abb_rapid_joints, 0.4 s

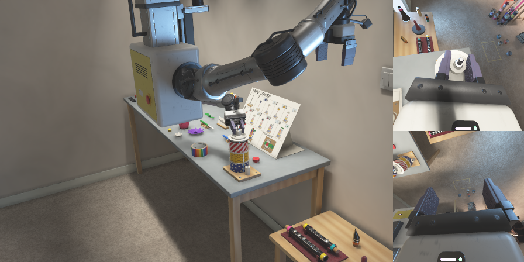R joints 162 72 -136 103 114 -109 27, 387 -473 608, 0 0 -100, 0 -100 0, 94. L joints 42 44 -73 117 104 -45 118, 339 31 219, -26 -85 -45, -96 29 0, 31. Torso joints 496. Base. Camera -429 -1286 834, 36 85 -37, 91 -41 -7
T_ROB_R: MoveAbsJ [162.3,71.5,-136.0,102.7,114.0,-109.5,26.6], vmax, fine, tool0;
T_ROB_R: g_MoveTo 94.0;
T_ROB_L: MoveAbsJ [41.5,43.6,-72.5,116.9,103.5,-45.4,118.2], vmax, fine, tool0;
T_ROB_L: g_MoveTo 30.6;
Set_torso [496.5];
Set_base [0.0,0.0,0.0];

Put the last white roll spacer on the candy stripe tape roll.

T_ROB_L: MoveAbsJ [40.8,43.3,-73.0,115.6,103.8,-45.0,116.5], vmax, fine, tool0;
T_ROB_L: g_MoveTo 45.6;
Set_base [-0.1,0.0,0.0];
